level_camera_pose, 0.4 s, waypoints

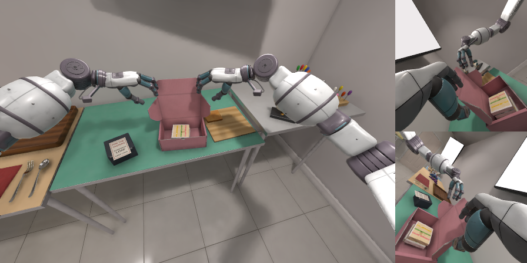R 45 366 598, -46 85 27, -86 -50 10, 59, tips 21 18 153, 30 97 155, 6 98 155. L -225 371 581, 43 85 31, -85 50 -19, 59, tips 22 -18 153, 30 -97 154, 5 -98 154. Base. Head -8 46. Camera 635, 0 72 70, 100 0 0
R511591400454585527414450510059t500500500i500500500m500500500 L444593395543585531415550481059t500500500i500500500m500500500 B500500500 E500500

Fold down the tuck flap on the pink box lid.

R511591400454585527414450511057t500502500i500498500m500498500 L443592395542585531415549479057t500498500i500501500m500501500
